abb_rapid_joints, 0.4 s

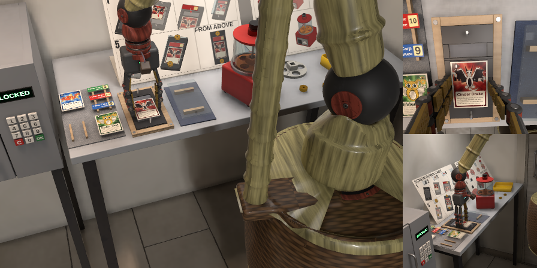R joints -44 23 30 93 1 35 32, 431 394 36, -1 0 -100, 21 -98 0, 62. Torso joints 244. Camera -567 368 775, 75 -10 -65, -13 -99 0
MoveAbsJ [-44.3,22.9,29.8,92.7,0.7,34.9,31.8], vmax, fine, tool0;
g_MoveTo 62.1;
Set_torso [243.9];

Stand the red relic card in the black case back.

MoveAbsJ [-44.3,23.2,29.7,92.4,0.7,35.2,31.8], vmax, fine, tool0;
g_MoveTo 77.1;
